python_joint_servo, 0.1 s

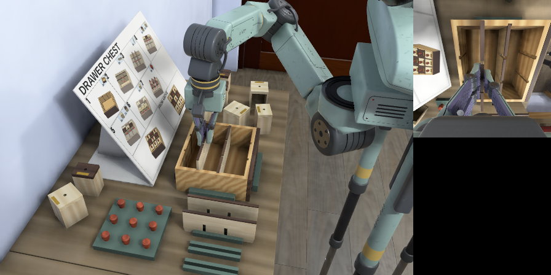R joints 61 108 -61 127 -57 100 -16, 542 51 105, 0 0 -100, -100 0 0, 5. Torso joints 580. Base. Camera 390 759 720, 16 -74 -65, -98 -21 0
arm.servo_j([1.062, 1.891, -1.064, 2.215, -0.998, 1.747, -0.277])
arm.gripper.move(0.005)
torso.move(0.580)
base.move(0.000, 0.000, 0.000)

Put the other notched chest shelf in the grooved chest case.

arm.servo_j([1.066, 1.862, -1.112, 2.260, -1.047, 1.711, -0.267])
arm.gripper.move(0.000)
